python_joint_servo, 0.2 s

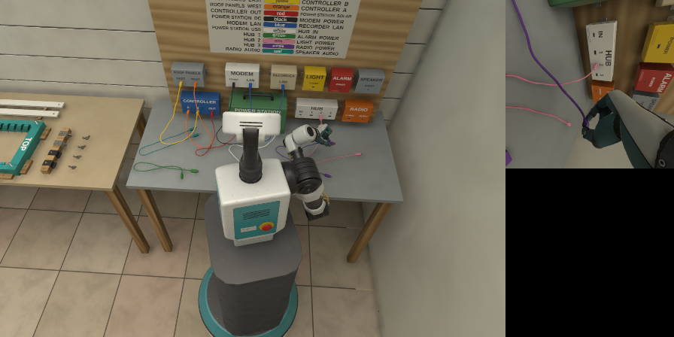R joints 4 19 114 -31 -90 -5, 386 -460 956, -24 -71 -67, 96 -29 -3, 4, tips 14 34 124, 16 61 125, 6 45 63, -10 43 56, -22 41 51. Torso joints 373. Base. Camera -588 123 2168, 59 -13 -80, -20 -98 1
arm.servo_j([0.068, 0.337, 1.995, -0.535, -1.564, -0.080])
arm.gripper.move(0.004)
arm.move_thumb(0.014, 0.034, 0.124)
arm.move_index(0.016, 0.061, 0.125)
arm.move_middle(0.006, 0.045, 0.063)
arm.move_ring(-0.010, 0.043, 0.056)
arm.move_little(-0.022, 0.041, 0.051)
torso.move(0.373)
base.move(0.000, 0.000, 0.000)

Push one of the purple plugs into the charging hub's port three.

arm.servo_j([0.066, 0.377, 2.056, -0.352, -1.453, -0.241])
arm.gripper.move(0.000)
arm.move_thumb(0.016, 0.049, 0.119)
arm.move_index(0.018, 0.045, 0.120)
arm.move_middle(0.006, 0.045, 0.062)
arm.move_ring(-0.010, 0.042, 0.056)
arm.move_little(-0.021, 0.041, 0.052)
